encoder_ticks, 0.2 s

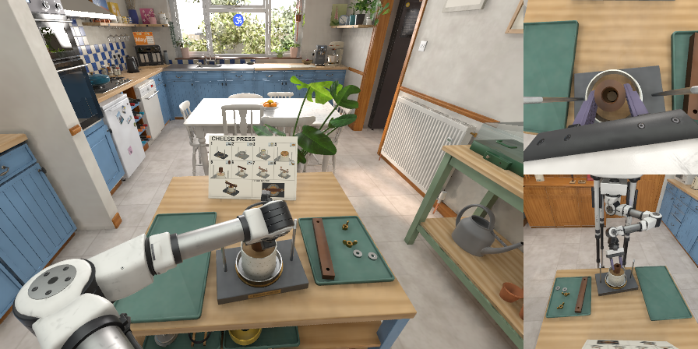R joints -68 90 91 127 125 86 -86, 736 82 165, 51 24 -83, 43 -90 0, 46. Torso joints 678. Base. Camera 259 12 691, 84 11 -53, 13 -99 0
1276,3067,3084,3493,3469,3032,1067,46,678,0,0,2048

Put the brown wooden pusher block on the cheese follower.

1276,3063,3092,3493,3477,3029,1065,37,678,0,0,2048
